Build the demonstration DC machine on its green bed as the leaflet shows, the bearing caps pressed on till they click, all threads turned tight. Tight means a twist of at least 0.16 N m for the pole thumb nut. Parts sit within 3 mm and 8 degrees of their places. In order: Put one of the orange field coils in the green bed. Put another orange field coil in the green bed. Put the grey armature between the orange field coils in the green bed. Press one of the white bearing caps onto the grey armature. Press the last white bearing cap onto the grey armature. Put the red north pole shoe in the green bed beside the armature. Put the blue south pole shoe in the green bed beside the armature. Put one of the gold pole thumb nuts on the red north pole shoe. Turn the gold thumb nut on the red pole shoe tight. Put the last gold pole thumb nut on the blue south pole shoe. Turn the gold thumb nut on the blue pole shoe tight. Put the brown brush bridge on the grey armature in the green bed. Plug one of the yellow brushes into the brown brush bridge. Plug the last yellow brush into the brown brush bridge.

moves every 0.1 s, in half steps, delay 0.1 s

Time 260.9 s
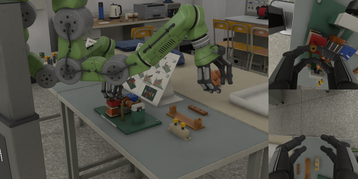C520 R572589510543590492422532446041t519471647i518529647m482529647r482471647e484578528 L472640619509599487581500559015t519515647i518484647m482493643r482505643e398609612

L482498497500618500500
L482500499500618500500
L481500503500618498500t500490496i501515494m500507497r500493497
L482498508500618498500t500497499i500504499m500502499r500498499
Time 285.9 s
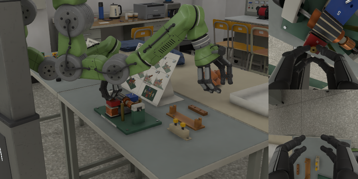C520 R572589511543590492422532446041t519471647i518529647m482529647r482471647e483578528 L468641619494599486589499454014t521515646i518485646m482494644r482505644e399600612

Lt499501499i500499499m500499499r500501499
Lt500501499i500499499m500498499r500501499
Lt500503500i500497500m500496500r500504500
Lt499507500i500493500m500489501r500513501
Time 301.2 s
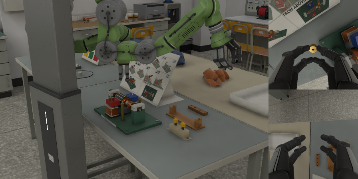C520 R600589577543590492422532446041t519471647i518529647m482529647r482471647e513578594 L486636674497600502492502400015t518515646i518484646m482494643r482506643e413585673

L520490390502538517500
L518492389502536515500
L514494398501528513500
L510498414498518508500
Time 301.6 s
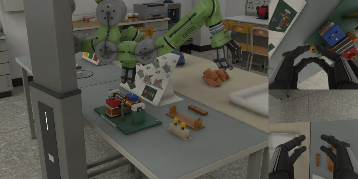C520 R601589577543590492422532446041t519471647i518529647m482529647r482471647e513578594 L491634651486599507465501406015t518515646i518484646m482494643r482506643e427581667

L505510441497508503500
L500522469
L499518489t500490496i500516493m500505497r500495497
Lt500491496i500514494m500503498r500497498
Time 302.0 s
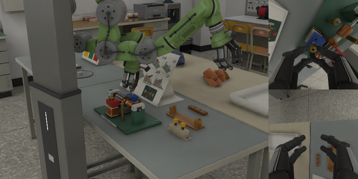C520 R601589577543590492422532446041t519471647i518529647m482529647r482471647e512578594 L492637640483598507460500408015t518515646i518484646m482494643r482506643e431582664

L498500501t500496499i500508497m500497501r500502501
Lr500502501
Lt500495498
hold
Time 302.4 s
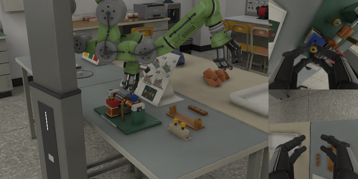C520 R601589577543590492422532446041t519471647i518529647m482529647r482471647e513578594 L492637640483598507460500408017t518517647i518484646m482492643r482507643e431582664

hold
L498500501
hold
hold
hold
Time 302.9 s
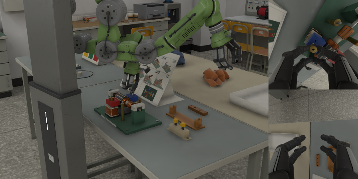C520 R601589577543590492422532446041t519471647i518529647m482529647r482471647e513578594 L492637640483598507460500408016t518516646i518484646m482491643r482508644e431582664

L500498500
L502500500
L502500500
hold
hold
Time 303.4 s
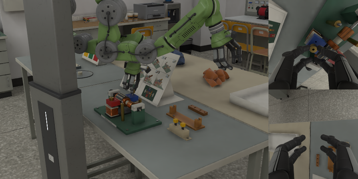C520 R601589577543590492422532446041t519471647i518529647m482529647r482471647e513578594 L493637640483598507460500408016t518516646i518484646m482491643r482508644e432582664

hold
L496500499
L496504499
L498506501
L498506501
L498506500
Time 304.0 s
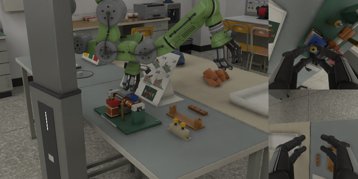C520 R601589577543590492422532446041t519471647i518529647m482529647r482471647e513578594 L493639640483598507460500408016t518516646i518484646m482491643r482508644e431583664

L496508499
hold
hold
Lt500494498
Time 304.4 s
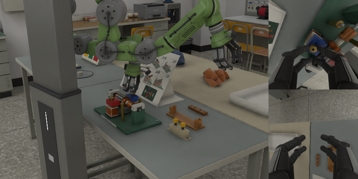C520 R601589577543590492422532446041t519471647i518529647m482529647r482471647e513578594 L493640640483598507460500408017t518516646i518484646m482491643r482508644e431583664

hold
L498498501500508500500
L501500504500548500500
L502500507500588500500
L504498507500606500500i500509497m500501500r500499500
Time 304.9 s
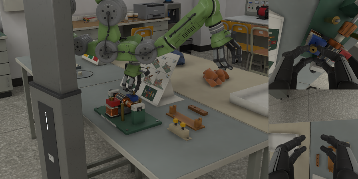C520 R601589577543590492422532446041t519471647i518529647m482529647r482471647e513578594 L494640641487598512431499427016t518516646i518484646m482491643r482508644e431586663

L506500508500612500500t500492497i500511496m500503499r500497499
L507500504500612500500t500491497i500513495m500505498r500495498
L508498502500610500500t500490496i500515494m500506497r500494497
L508498500500610500500t500489495i500517493m500508496r500493496
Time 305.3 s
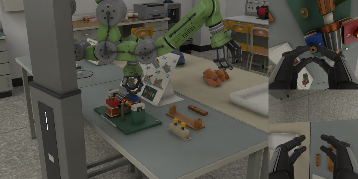C520 R601589577543590492422532446041t519471647i518529647m482529647r482471647e513578594 L496640642500598518400499503015t519515646i518484646m482493643r482506643e428593663

L509500498500610500500t500488495i500519492m500509496r500492496
L507498496502610500500
L506498493502612500500t500487495i500520492m500509496r500491496
L504500493500612500500m500509496
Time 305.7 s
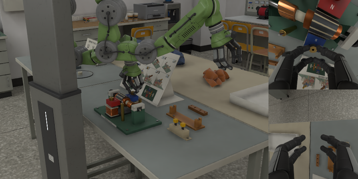C520 R601589577543590492422532446041t519471647i518529647m482529647r482471647e513578594 L499640641513598513435499576014t519515646i518484646m482494642r482506642e424601665

L502498492500612500500
L501498490500612500500
L499500489500612500500
L497500489500612500500
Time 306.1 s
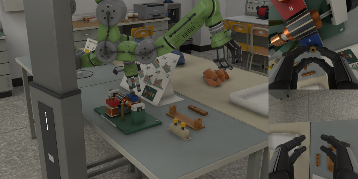C520 R601589577543590492422532446041t519471647i518529647m482529647r482471647e513578594 L500640638518598498514499599014t519515646i518484646m482494642r482505643e422606667

L494498490502610500500
L492498492502610500500
L490500491500610500500
L487498495500612500500
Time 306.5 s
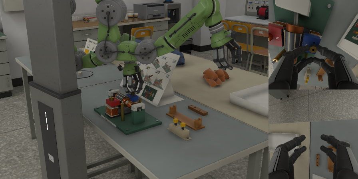C520 R601589577543590492422532446041t519471647i518529647m482529647r482471647e513578594 L498640636511598486583499556014t519515646i518484646m482494642r482505643e424607668

L486498497500612500500
L488500499500610500500
L487500501500610500500
L487500503500612500500
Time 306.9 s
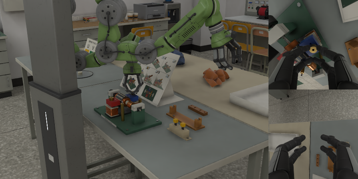C520 R601589577543590492422532446041t519471647i518529647m482529647r482471647e513578594 L496640635498598482599499486014t519515646i518485646m482494642r482505643e427606667

L486500505500610500500t499490496i501515494m500507497r500493497
L488500505502610500500t500496499i500505498m500502499r500498499
L490500508502602500500t500501500i500499500m500499500r500501500
Re500502500 L493498504500564500500t500501500i500499500m500499500r500501500e503462497
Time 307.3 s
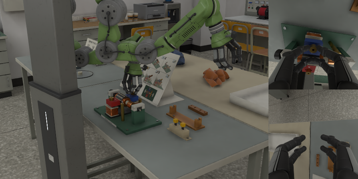C520 R601589577543590492422532446041t519471647i518529647m482529647r482471647e513578594 L493640637485598491548500413016t519516647i518483646m482493643r482506643e432598665

L495500503500522500500t500502500i500499500m500498500r500502500
L496500501t500502500i500498500m500498500r500502500
Lt500505500i500495500m500493501r500508501
Lt500505499m500490502r500510502
